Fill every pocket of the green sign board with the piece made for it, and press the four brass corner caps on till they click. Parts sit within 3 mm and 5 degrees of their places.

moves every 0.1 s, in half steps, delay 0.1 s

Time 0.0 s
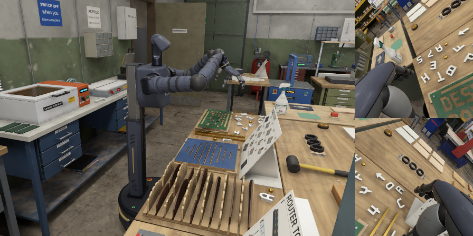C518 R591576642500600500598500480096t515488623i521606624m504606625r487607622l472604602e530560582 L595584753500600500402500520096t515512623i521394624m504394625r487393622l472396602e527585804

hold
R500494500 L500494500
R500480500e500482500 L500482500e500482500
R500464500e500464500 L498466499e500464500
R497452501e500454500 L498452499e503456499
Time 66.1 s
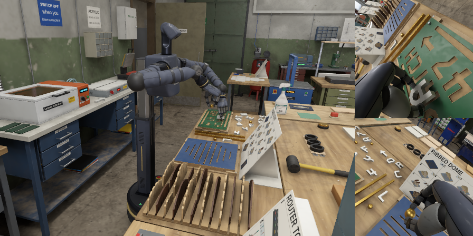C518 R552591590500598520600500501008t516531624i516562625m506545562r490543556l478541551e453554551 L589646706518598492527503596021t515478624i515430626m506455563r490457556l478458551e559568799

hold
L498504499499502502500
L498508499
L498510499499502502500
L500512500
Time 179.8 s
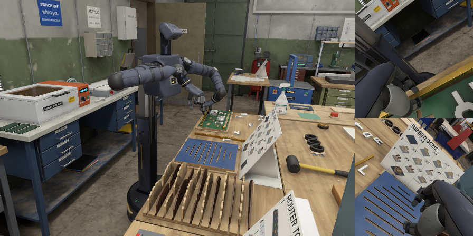C518 R529592575500600500598500479020t515523625i515571625m506544574r490540566l479539559e429555556 L560648721498599511597505477001t515465624i516442625m507456565r490459558l479459553e577575779

L499506497500502500500
L498508496497504501500
L498508496492502502500
L500506500489502503500
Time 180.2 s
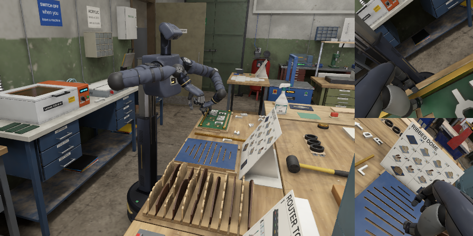C518 R529592575500600500598500479020t515523625i515571625m506544574r490540566l479539559e429555556 L560649721497600509597505476001t515465624i516442625m507456565r490459558l479459553e577576779

L501504503489500503500
L501502503492500502500
hold
hold
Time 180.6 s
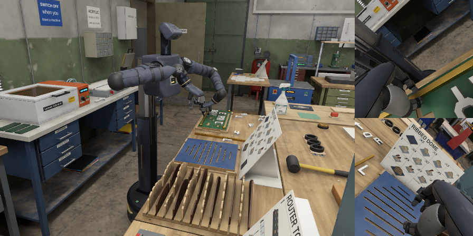C518 R529592575500600500598500479020t515523625i515571625m506544574r490540566l479539559e429555556 L560650721495600503597505475001t516465624i516442625m507456565r490459558l479459553e576575781

L500502500t501495498i501504499r500499499
Lt500498500i500502500r500499500
Lt500501500i500499500r500501500
L499498502t500503500i500499499r500501500
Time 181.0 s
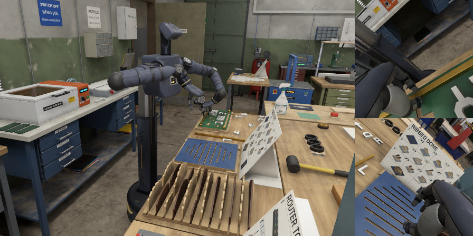C518 R529592575500600500598500479020t515523625i515571625m506544574r490540566l479539559e429555556 L560650721496600503597505475002t516465624i516441626m507456565r490459558l479459553e576575781

L500486504t500504500i500497499
L503474511t500505500i499496500
L507468527499500497500i499495500m500501504r500500502l500501502
L508468542496500495500m500501505r500499504
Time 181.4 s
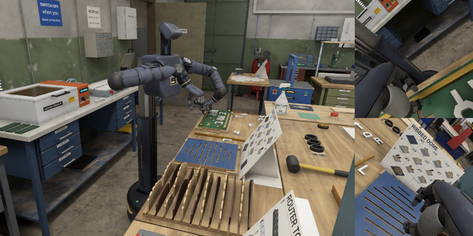C518 R529592575500600500598500479020t515523625i515571625m506544574r490540566l479539559e429555556 L561645724496600503597504475009t516471624i516437625m507456566r490459558l479460553e574572784

L510472547496500495500r500500504l500501505
L511480545498500496500m500500502r500500504
L507490527499500497500m500500502r500500503l501500504
L502498508m500500502r500500502
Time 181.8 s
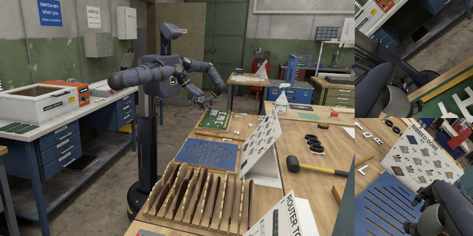C518 R529592575500600500598500479020t515523625i515571625m506544574r490540566l479539559e429555556 L563641732499600500597501475010t516471624i515435625m507457570r490459563l478461558e569566791

Lm500500502r500500502
L500500500m500500502
L502500501500498500500t499506500i499494500m500500502r500501501
L513500501500484500500t499514500i499486500
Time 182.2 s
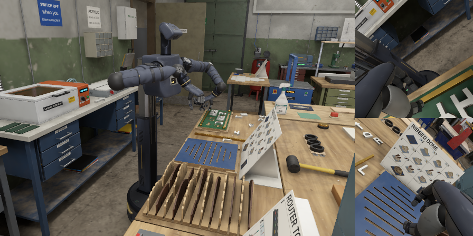C518 R529592575500600500598500479020t515523625i515571625m506544574r490540566l479539559e429555556 L563641732500600500597501475012t515473624i515434625m507457572r490459566l479461559e568566792

L527500502500466500500t500521500i500479500m499499502
L542500503500448500500t500522500i500479500
L554500503500434500500
L562500505500424500500t500507500i500494500
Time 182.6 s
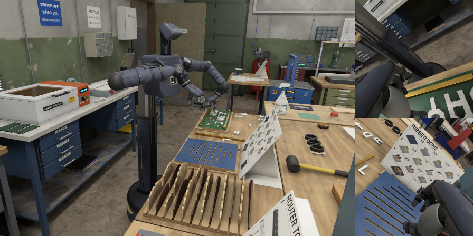C518 R529592575500600500598500479020t515523625i515571625m506544574r490540566l479539559e429555556 L571641733499600501599501512049t515497624i515409625m506456574r490460566l479461559e565563795

L566500506498420499500
L567500504498418499500
L567500504500416500500
L569500505500416500500
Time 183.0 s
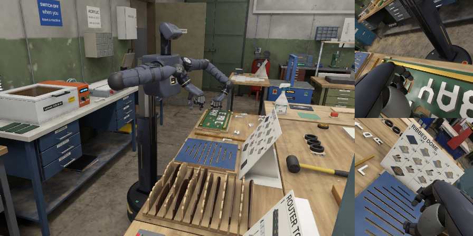C518 R529592575500600500598500479020t515523625i515571625m506544574r490540566l479539559e429555556 L586641734499600500574501568052t515499624i515408625m506456574r490460566l479461559e560559799

L569500505498416499500
L567500504499416497500
L566500506501416498500
L565500503498416499500
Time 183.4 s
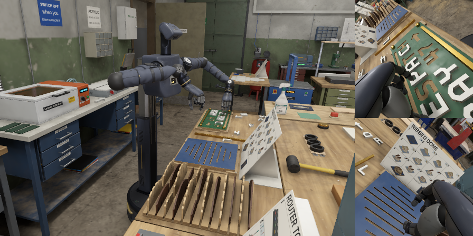C518 R529592575500600500598500479020t515523625i515571625m506544574r490540566l479539559e429555556 L601641735499600500519501598052t515499624i515408625m506456574r490460566l479461559e556556802

L565500503498416499500
L561500503499422497500
L556500502501428498500
L552502502501434498500
